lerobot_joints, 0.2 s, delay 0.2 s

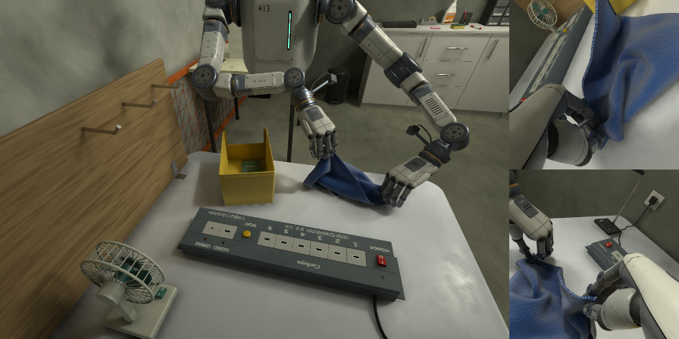R joints 51 1 -89 100 12 -68 74, 342 207 850, 3 26 -96, 85 51 16, 0, tips 15 41 124, 23 53 126, 4 53 126, -13 47 122, -27 49 110. L joints 2 53 -4 58 107 -68 -100, 366 399 735, 12 -10 -99, -55 82 -15, 1, tips 16 -43 122, 20 -59 125, 4 -58 124, -13 -54 122, -27 -56 110. Torso joints 573. Camera 959 167 1259, -75 -22 -62, -25 97 -3
{"right_j1.pos": 50.6, "right_j2.pos": 0.9, "right_j3.pos": -89.3, "right_j4.pos": 99.7, "right_j5.pos": 11.7, "right_j6.pos": -67.7, "right_j7.pos": 74.4, "right_grip.pos": 0, "right_thumb_x.pos": 14.5, "right_thumb_y.pos": 41.4, "right_thumb_z.pos": 124.3, "right_index_x.pos": 22.6, "right_index_y.pos": 53.2, "right_index_z.pos": 125.6, "right_middle_x.pos": 3.9, "right_middle_y.pos": 52.7, "right_middle_z.pos": 125.9, "right_ring_x.pos": -12.8, "right_ring_y.pos": 47.4, "right_ring_z.pos": 121.9, "right_little_x.pos": -27.1, "right_little_y.pos": 49.1, "right_little_z.pos": 109.6, "left_j1.pos": 2.2, "left_j2.pos": 52.8, "left_j3.pos": -4.0, "left_j4.pos": 57.9, "left_j5.pos": 106.6, "left_j6.pos": -68.1, "left_j7.pos": -99.5, "left_grip.pos": 1, "left_thumb_x.pos": 16.0, "left_thumb_y.pos": -42.5, "left_thumb_z.pos": 121.8, "left_index_x.pos": 20.3, "left_index_y.pos": -58.9, "left_index_z.pos": 124.7, "left_middle_x.pos": 4.4, "left_middle_y.pos": -57.5, "left_middle_z.pos": 124.2, "left_ring_x.pos": -12.6, "left_ring_y.pos": -54.3, "left_ring_z.pos": 121.6, "left_little_x.pos": -27.3, "left_little_y.pos": -56.5, "left_little_z.pos": 109.6, "t1.pos": 573.2}

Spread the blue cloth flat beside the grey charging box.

{"right_j1.pos": 50.9, "right_j2.pos": 0.8, "right_j3.pos": -90.0, "right_j4.pos": 99.0, "right_j5.pos": 11.6, "right_j6.pos": -67.1, "right_j7.pos": 75.1, "right_grip.pos": 0, "right_thumb_x.pos": 17.1, "right_thumb_y.pos": 61.9, "right_thumb_z.pos": 115.4, "right_index_x.pos": 20.4, "right_index_y.pos": 42.0, "right_index_z.pos": 121.1, "right_middle_x.pos": 4.2, "right_middle_y.pos": 46.3, "right_middle_z.pos": 122.8, "right_ring_x.pos": -12.8, "right_ring_y.pos": 48.2, "right_ring_z.pos": 121.8, "right_little_x.pos": -27.1, "right_little_y.pos": 49.0, "right_little_z.pos": 109.5, "left_j1.pos": 2.6, "left_j2.pos": 52.5, "left_j3.pos": -4.7, "left_j4.pos": 56.9, "left_j5.pos": 106.9, "left_j6.pos": -67.8, "left_j7.pos": -100.4, "left_grip.pos": 0, "left_thumb_x.pos": 17.2, "left_thumb_y.pos": -53.5, "left_thumb_z.pos": 117.0, "left_index_x.pos": 20.3, "left_index_y.pos": -48.8, "left_index_z.pos": 121.7, "left_middle_x.pos": 4.5, "left_middle_y.pos": -55.3, "left_middle_z.pos": 123.3, "left_ring_x.pos": -12.6, "left_ring_y.pos": -54.2, "left_ring_z.pos": 121.6, "left_little_x.pos": -27.3, "left_little_y.pos": -57.1, "left_little_z.pos": 109.6, "t1.pos": 600.4}
